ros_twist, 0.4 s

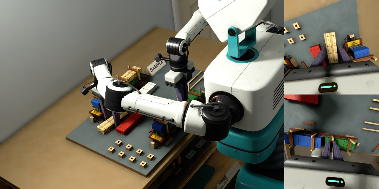R 346 -38 86, 0 0 -100, -6 -100 0, 12. L 588 128 39, 0 0 -100, 98 -21 0, 53. Base. Camera -486 1152 1203, 53 -61 -58, -81 -56 -15

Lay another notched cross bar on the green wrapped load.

right_twist: {linear: {x: 0.000, y: 0.000, z: 0.000}, angular: {x: 0.00, y: 0.00, z: 0.00}}
right_gripper: {position: 0.027}
left_twist: {linear: {x: 0.000, y: 0.000, z: 0.000}, angular: {x: 0.00, y: 0.00, z: 0.00}}
left_gripper: {position: 0.030}
cmd_vel: {linear: {x: 0.000, y: 0.000}, angular: {z: 0.000}}
